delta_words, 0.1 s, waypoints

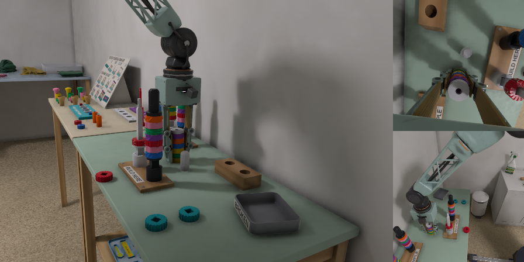R -52 348 963, 0 100 0, -87 0 -50, 44. Camera 377, 1 27 96, 100 -3 0

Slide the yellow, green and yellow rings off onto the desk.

R down 2 ccw 1 open 23
